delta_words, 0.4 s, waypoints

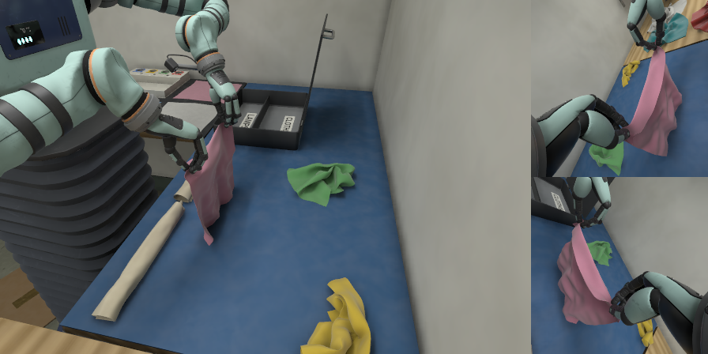R -145 318 481, 0 100 0, 97 0 26, 0, tips 13 37 102, 17 48 104, 3 46 104. L -94 318 673, 0 100 0, -71 -1 70, 0, tips 13 -35 103, 18 -47 105, 3 -45 104. Base. Camera 527, 0 58 81, 100 0 0

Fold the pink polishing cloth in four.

R right 19 down 23 near 5 tipaway 0t500506498i500495498m500499499 L right 19 down 22 near 6 tipnear 1t501492497i499506497m500500499 B500500500
